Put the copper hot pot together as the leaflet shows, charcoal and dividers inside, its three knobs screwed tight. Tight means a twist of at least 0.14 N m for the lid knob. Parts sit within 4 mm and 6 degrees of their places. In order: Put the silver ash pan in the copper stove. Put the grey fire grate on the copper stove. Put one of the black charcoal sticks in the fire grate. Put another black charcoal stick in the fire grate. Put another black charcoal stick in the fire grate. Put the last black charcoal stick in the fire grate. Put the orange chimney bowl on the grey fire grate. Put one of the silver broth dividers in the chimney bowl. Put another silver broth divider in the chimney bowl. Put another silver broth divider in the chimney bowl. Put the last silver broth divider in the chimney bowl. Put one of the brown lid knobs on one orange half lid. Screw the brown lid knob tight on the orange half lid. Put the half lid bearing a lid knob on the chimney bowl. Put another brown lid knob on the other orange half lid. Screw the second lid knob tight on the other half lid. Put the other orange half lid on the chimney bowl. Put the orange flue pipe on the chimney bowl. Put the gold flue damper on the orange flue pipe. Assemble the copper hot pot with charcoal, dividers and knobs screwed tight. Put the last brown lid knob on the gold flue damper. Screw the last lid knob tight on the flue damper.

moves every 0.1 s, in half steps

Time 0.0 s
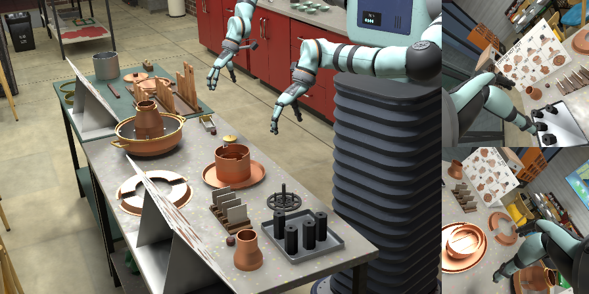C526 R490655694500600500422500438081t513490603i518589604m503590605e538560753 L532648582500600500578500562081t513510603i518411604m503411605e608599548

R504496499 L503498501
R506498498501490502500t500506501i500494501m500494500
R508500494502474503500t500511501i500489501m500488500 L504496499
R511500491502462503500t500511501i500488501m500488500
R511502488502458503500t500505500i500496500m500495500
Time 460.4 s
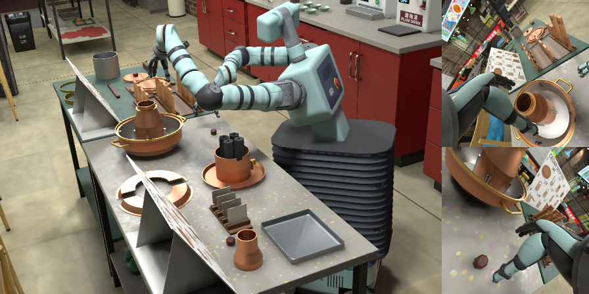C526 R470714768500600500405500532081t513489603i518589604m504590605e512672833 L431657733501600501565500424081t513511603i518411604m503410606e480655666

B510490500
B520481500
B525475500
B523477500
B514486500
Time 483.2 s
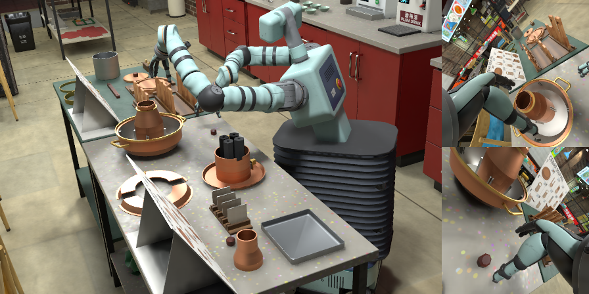C526 R471713767500600501405500532081t513489603i518589604m504590605e513672833 L432657732500600501564501424081t513511603i518411604m503410606e480655666

hold
hold
hold
hold
L504496499
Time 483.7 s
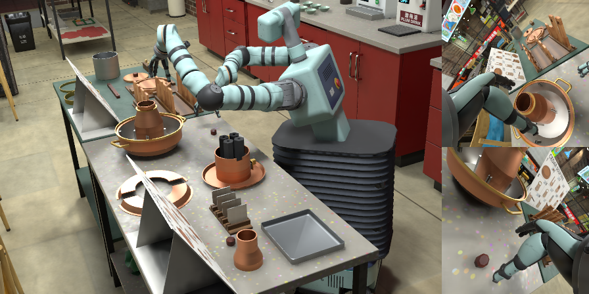C526 R470713768500600500405500532081t513489603i518589604m504590605e512672833 L432657733500600501564500424081t513511603i518411604m503410606e480655665

hold
hold
hold
hold
hold
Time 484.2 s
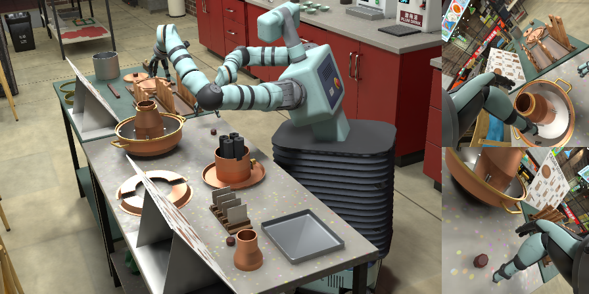C526 R470714768500600500405500532081t513489603i518589604m504590605e512672833 L431657733501600501564500423081t513511603i518411604m503410606e480655666

hold
B502498500
B510491500
B520482501
B526477502
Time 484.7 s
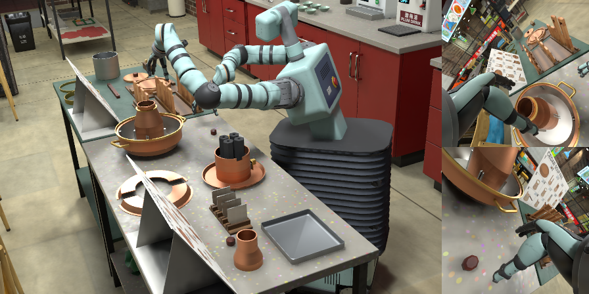C526 R467713775500600500405500532081t513489603i518589604m504590605e510672839 L428657740500600501565500424081t513511603i518411604m503410606e477655671

B523478501
B514487500
hold
hold
hold
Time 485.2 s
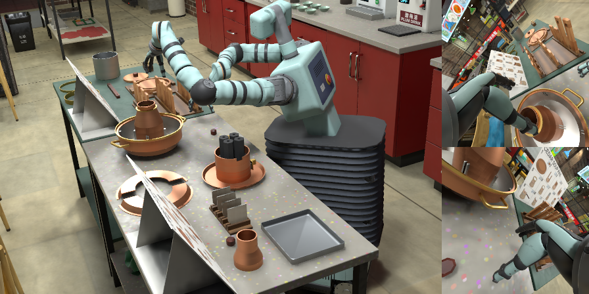C526 R464713781500600500405500532081t513489603i518589604m504590605e506671846 L426657746500600501565500424081t513511603i518411604m503410606e474655678

hold
hold
hold
hold
hold
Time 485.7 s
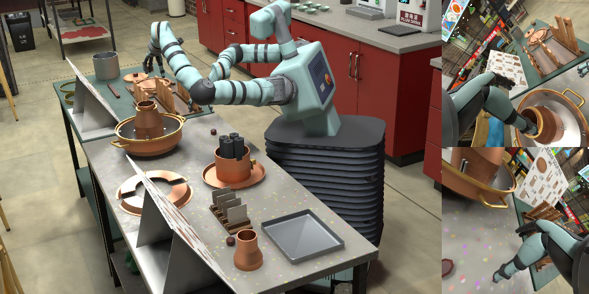C526 R464714782500600500405500532081t513489603i518589604m504590605e506672847 L425657746501600501565500424081t513511603i518411604m503410606e474655679

hold
hold
hold
hold
hold
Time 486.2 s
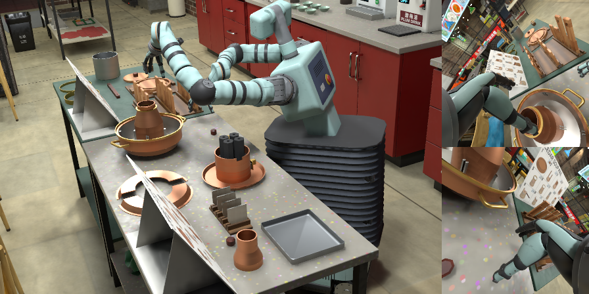C526 R464714782500600500405500532081t513489603i518589604m504590605e506672846 L425658746501600501565500424081t513511603i518411604m503410606e474655679

hold
hold
hold
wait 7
B499501500
B492507499
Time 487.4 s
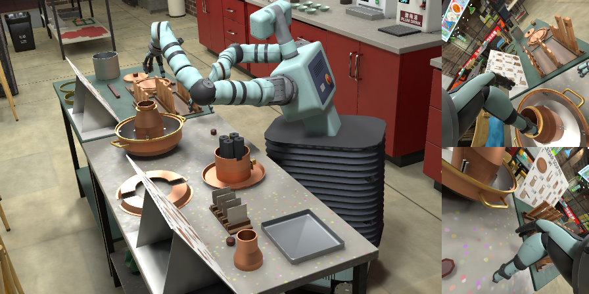C526 R464714781500600500405500532081t513489603i518589604m504590605e506672846 L425658746501600500565500424081t513511603i518411604m503410606e474655679

B481516498
B474522497
B476521497
B484514499
hold
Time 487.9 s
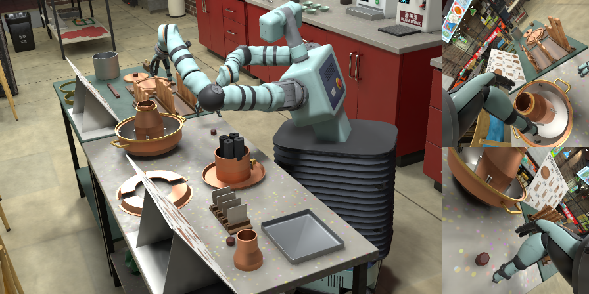C526 R471713768500600501406499533081t513489603i518589604m504590605e513672834 L433657732500600501564501423081t513511603i518411604m503410606e480655667

hold
hold
hold
hold
hold
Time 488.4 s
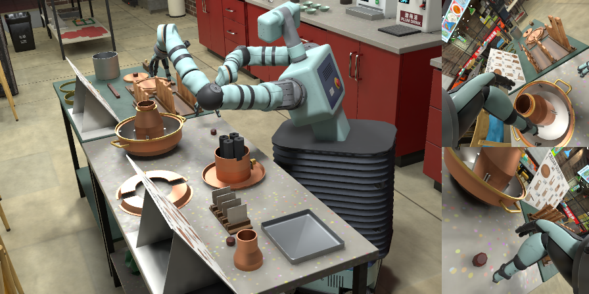C526 R471713769500600500405500533081t513489603i518589604m504590605e513672834 L432657734500600501564500423081t513511603i518411604m503410606e480655666

hold
hold
hold
hold
hold
